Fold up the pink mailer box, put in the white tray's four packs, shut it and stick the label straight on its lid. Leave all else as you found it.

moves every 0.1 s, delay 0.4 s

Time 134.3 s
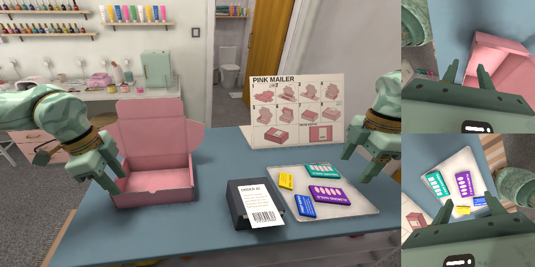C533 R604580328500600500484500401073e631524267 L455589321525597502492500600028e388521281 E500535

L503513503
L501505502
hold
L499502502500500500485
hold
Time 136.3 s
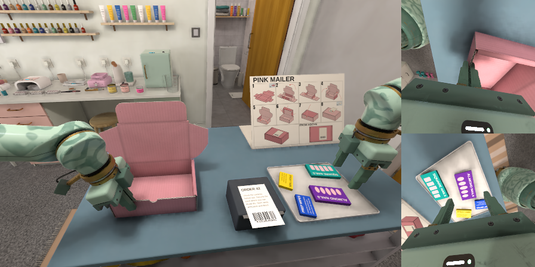C533 R603592330500600500484500401070e630528270 L462602312525597502494499600002e389526283 E500535

L500501502
hold
hold
hold
hold
L499501502
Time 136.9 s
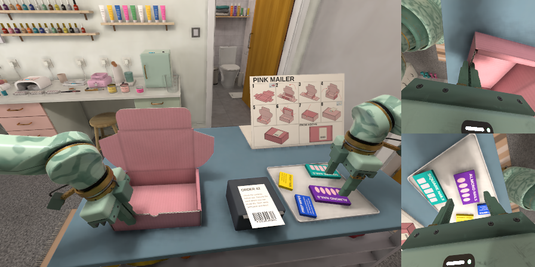C533 R603597331500600500484500401070e630531271 L463602306526597501496500600002e387526282 E500535

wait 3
R502512502
R503524502
R503529503
R502528503
R502522502
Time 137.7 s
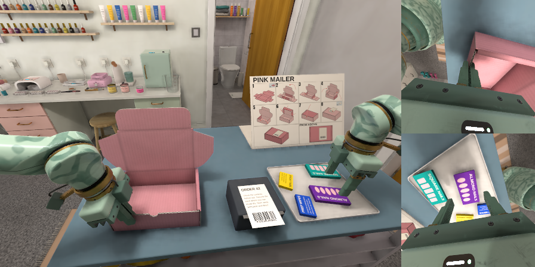C533 R603599331500600500484500401070e630531271 L463602306526597501496500600002e387526282 E500535

R501516502
R501509502
hold
hold
R501502502500500500497
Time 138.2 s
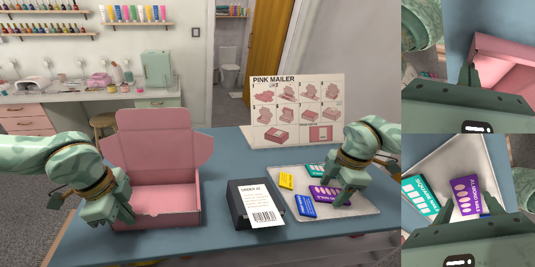C533 R604611331500600500484500401070e629537273 L463602306526597501496500600002e387526282 E500535

R501502502500500500496
R501502502499500500497
hold
R501502503500500500497
R501501503500500500500
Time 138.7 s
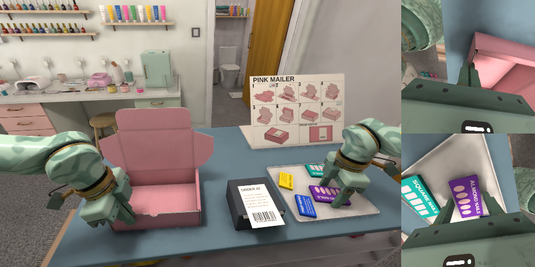C533 R604612331500600501484501401066e630537273 L463602306526597501496500600002e387526282 E500535

R501501502499500500497
hold
R501502503500500500497
hold
R501502502500500500497
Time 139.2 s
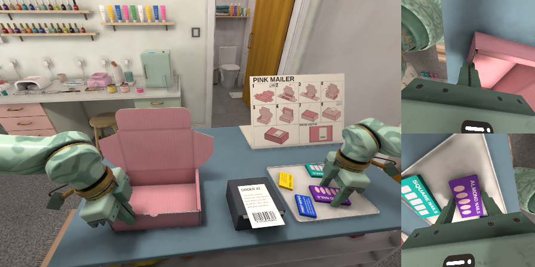C533 R603612331500600500484500401058e629537273 L463602306526597501496500600002e387526282 E500535

hold
hold
hold
R500489503
R495476502e510484481
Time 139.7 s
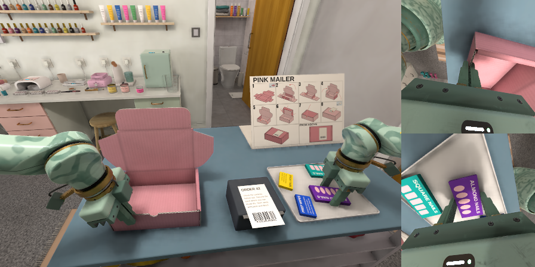C533 R603612331500600500484500401054e630537273 L463602306526597501496500600002e387526282 E500535

R477468500500499500500e507479484
R458466498500498500500e502478492 L499501502500500500500
R448466497499497500500
R445468496499497500500
R441475496500497500500
R438482496500497500500
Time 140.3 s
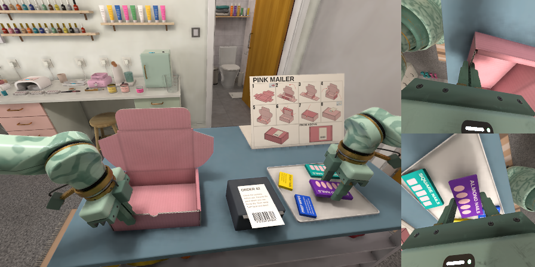C533 R597601330500600501485501401054e628530274 L463603306526597501496500600002e387527282 E500535

R436490495499497500500e478483516 L500501503
R435497495499497501500e473484518
R434500495500497501500e469489520
R434500496500497501500e465491520
R433500496500496501500e460490519 L500501502
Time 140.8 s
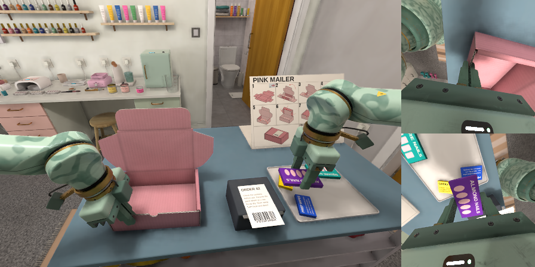C533 R565587327501600501491501400054e615523286 L463603306526597501496500600002e387526282 E500535

R433500496500496501500
R433501497499496501500
R432502499499496501500
R432506501500496501500
R433510503501497501500
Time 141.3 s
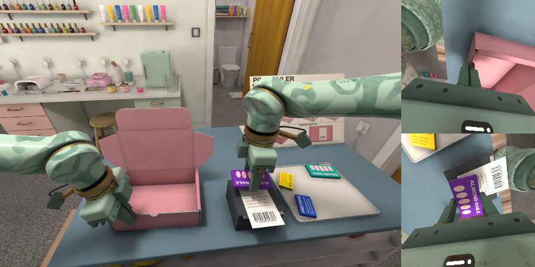C533 R530586323501600500497500400054e591521299 L463602306526597501496500600002e387526282 E500535

R440517505500498501500
R452524506
R470534505
R488541504
R497541503
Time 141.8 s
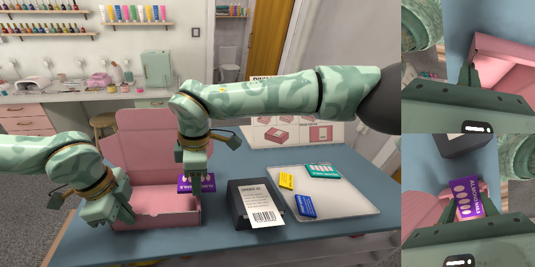C533 R495588322501600500504500400054e560525305 L463602306526597501496500600002e388526282 E500535

R499535503
R498525503
R498517503
R499509503
R499504502500499500511
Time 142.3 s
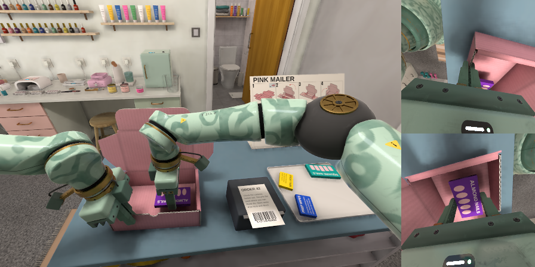C533 R485606323500600500504500400054e551537306 L463602306526597501496500600002e387526282 E500535

hold
R499502503500500500500
hold
R498499502
R498487502
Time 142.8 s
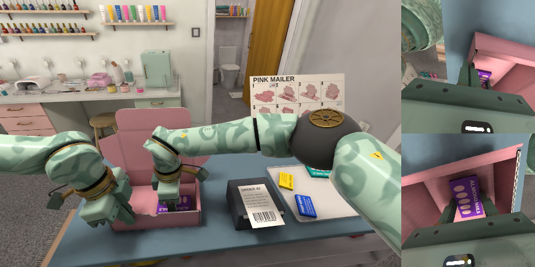C533 R485612323500600500505500400065e551540306 L463602306526597501496500600002e387526282 E500535

R498473502
R500459503
R504451503
R523458501
R544471499499501500500
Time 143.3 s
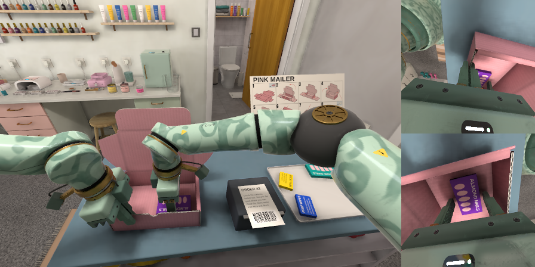C533 R485606323500600500504500400065e552536306 L463602306526597501496500600002e387526282 E500535

R560484500499502500500
R566492502499502500500
R568498505499503500500
R568501508499503499500
R568503513499503499500
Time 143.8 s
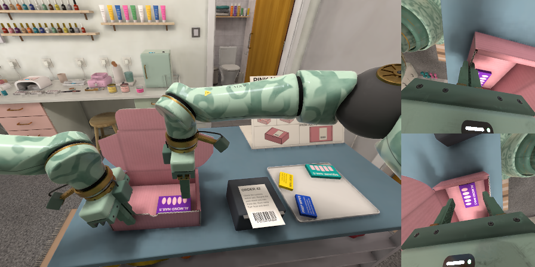C533 R502586322500600500503500400065e570523305 L463602306526597501496500600002e387526282 E500535

R566503518499503500500
R565504524e548493471
R564504527499502499500
R563504528500502499500
R564504528500502499500
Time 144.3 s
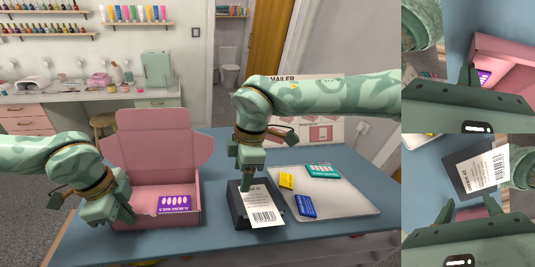C533 R538585327499600500498500400065e600522296 L463602306526597501496500600002e387526282 E500535

R565506529500502499500
R564509529499502499500
R563514529499502499500
R564519529500503499500
R562521528500503499500
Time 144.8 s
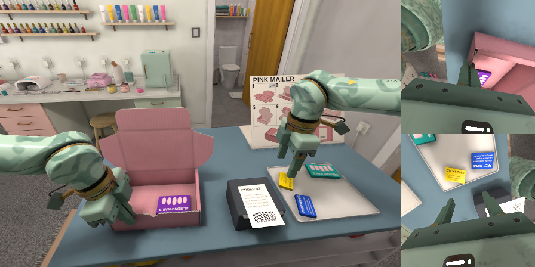C533 R572587340499600500495500400065e614524287 L463603306526597501496500600002e387526282 E500535

R558521526
R546517522500502499500
R533512517
R519507511
hold
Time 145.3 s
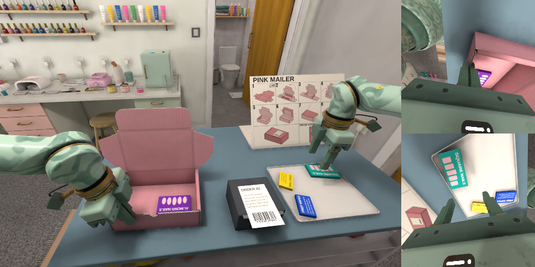C533 R604595352499600500491500400065e616532288 L463603306526597501496500600002e387526282 E500535

hold
hold
hold
hold
R501502504
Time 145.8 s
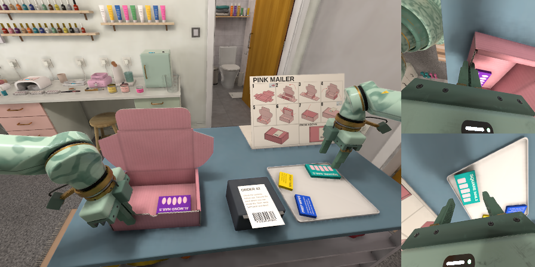C533 R613597356500600500490500401065e614535290 L463603306526597501496500600002e387526282 E500535

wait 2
R502501505
hold
R502503505499500500503
R503512505
R504522505
R504526505
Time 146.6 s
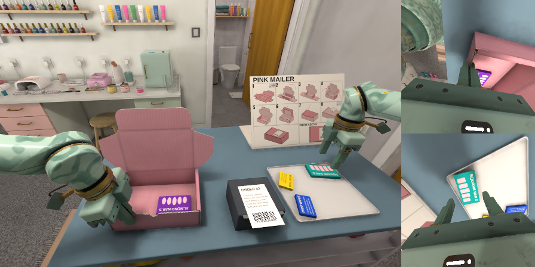C533 R612598356500600501490500401065e614535290 L463603306526597501496500600002e387526282 E500535

R503526504
R503521504
R503515505
R502509505
hold
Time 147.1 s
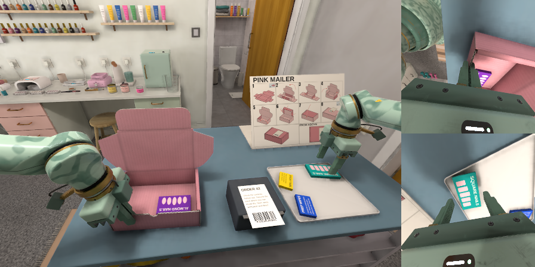C533 R613606356500600500490500401068e613540291 L463603306526597501496500600002e387526282 E500535

hold
R503503505500500499497
hold
R503502505499500500497
hold
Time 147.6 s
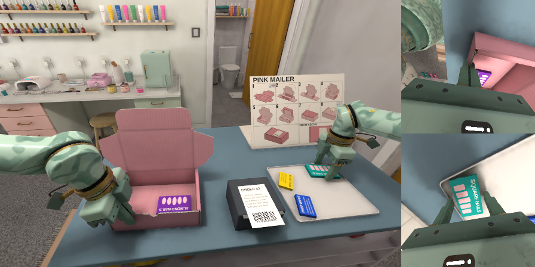C533 R613611356500600500489500401068e613542291 L463603306526597501496500600002e387526282 E500535

R502502505499500500497
hold
R502503505500500500497
hold
R503502504499500500497
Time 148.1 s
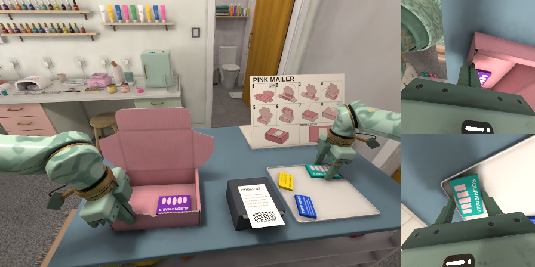C533 R613611356500600500489500401059e613542291 L463603306526597501496500600002e387526282 E500535

hold
R502502505
hold
hold
R499490503
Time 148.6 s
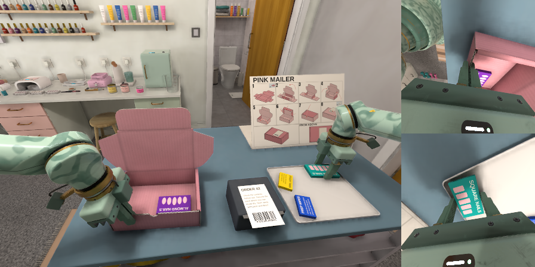C533 R613611355500600500490500401055e613542291 L463603306526597501496500600002e387526282 E500535

R492477501e521471479
R473471493500499500500e523465476
R454473484500498500500
R445475480
R441475479499498500500
R440476479499498500500
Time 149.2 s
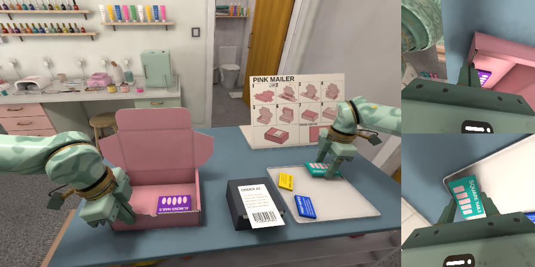C533 R609604354500600500490500401055e615536289 L463603306526597501496500600002e387526282 E500535

R439478479499498501500
R439484478499498501500
R437490478e493481499
R436495477500498500500e487483504
R436498477e481485508
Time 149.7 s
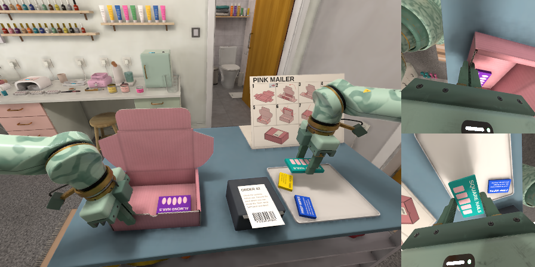C533 R579590342501600500493501400055e615526287 L463603306526597501496500600002e387526282 E500535

R435499478499498501500
R434499480499497501500
R432501484500497501500
R430501490500497501500
R429502495499497501500
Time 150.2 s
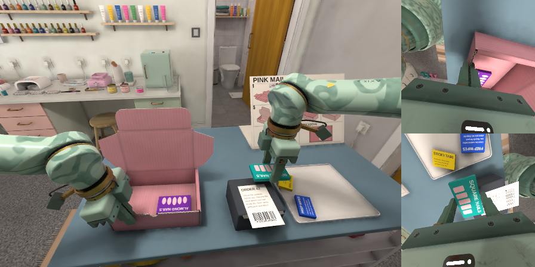C533 R546586329501600501497501400055e601521295 L463603306526597501496500600002e388526282 E500535

R429504499499497501500
R430509502500498501500
R434515504
R451525505500499501500
R471535505
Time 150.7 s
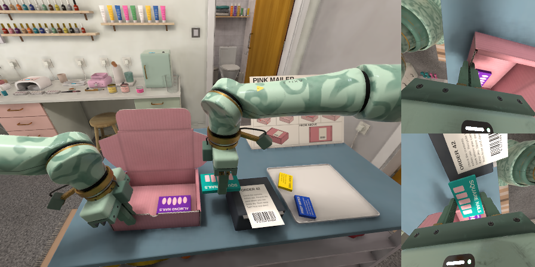C533 R510586322501600500502500400055e573523304 L463603306526597501496500600002e388527282 E500535

R487539504
R494536503
R497527502
R498518502
R499510503
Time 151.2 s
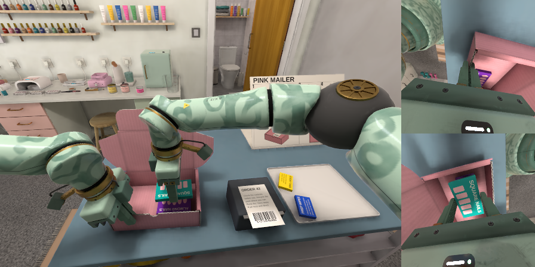C533 R486598323501600500504500400055e552533306 L463603306526597501496500600002e388527282 E500535

R499504503500500501510
hold
hold
hold
R498500502
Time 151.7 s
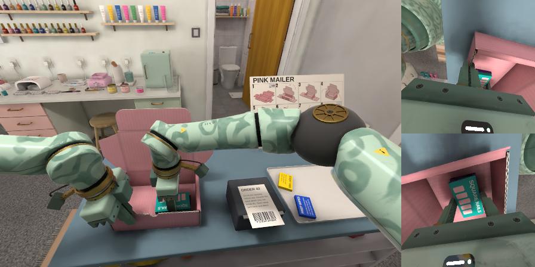C533 R485608323500600500504500400055e552538306 L463603306526597501496500600002e388527282 E500535

R499489502
R499475503
R502462503
R508456502
R528464500500501499500
R549479499499502499500
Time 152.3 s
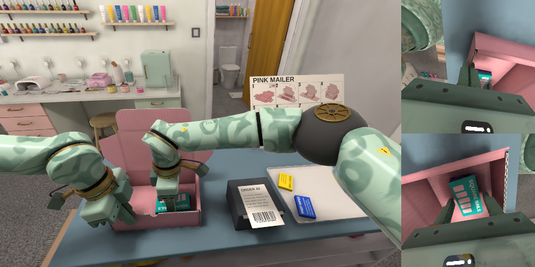C533 R485604323499600500504500400065e553535306 L463603306526597501496500600002e388527282 E500535

R562490501499505500500
R564496503499508500500
R565499505499509500500e564485483
R564501508499510500500e560487479
R563503514499510499500
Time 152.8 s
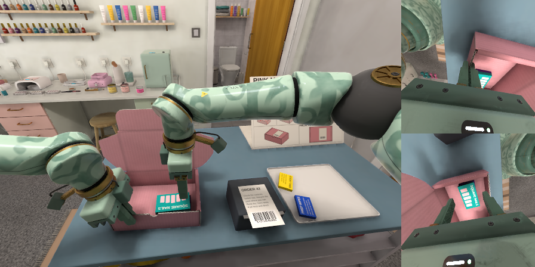C533 R500587322500600501502501400065e572523305 L463603306526597501496500600002e388527282 E500535

R561503520499510499500
R560503525499509499500
R559504528499508499500
R560504529500508500500
R559506529500509500508
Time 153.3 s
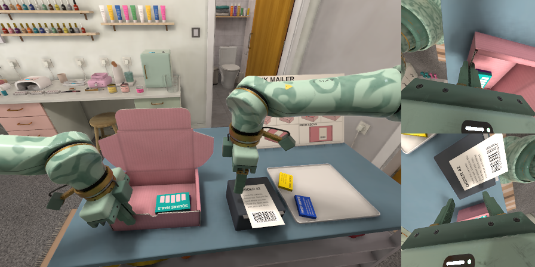C533 R535586326500600500485500401065e600522296 L463603306526597501496500600002e387526282 E500535

R553515526499510499500
R545524523499510499507
R531527517500508499500
R517524510500506499500
R507515506
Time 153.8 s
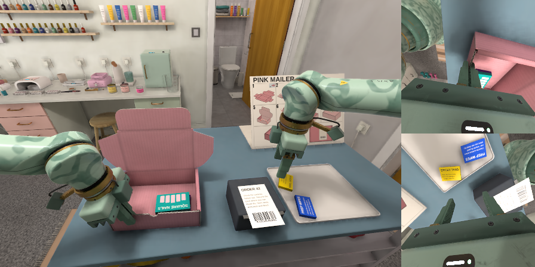C533 R566587339499600500469500405073e612526289 L463603306526597501496500600002e387526282 E500535

hold
hold
R500502503
R500504503500500500497
R501513501500501500500
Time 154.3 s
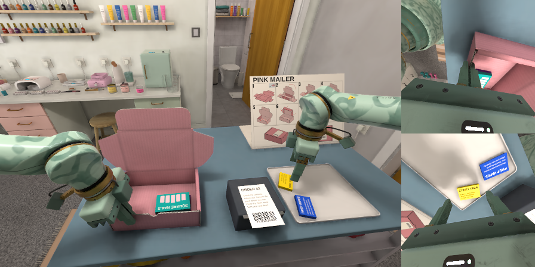C533 R578597344500600500459500409080e614531289 L463603306526597501496500600002e387526282 E500535

R503522500500502500500
R503528500e515502487
R501528502e512503490
R500523502e512502490
R501516503e512497489
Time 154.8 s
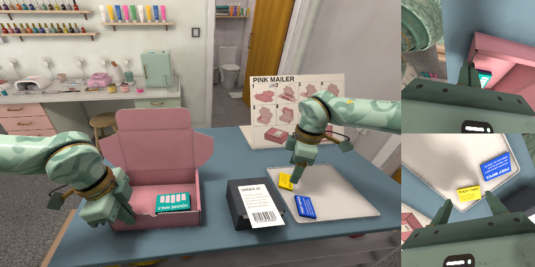C533 R578602343500600500458500409077e615533289 L463603306526597501496500600002e387526282 E500535

R501509503e513495488
Re513493488
hold
R501501503500500500497
R501502503500500500496
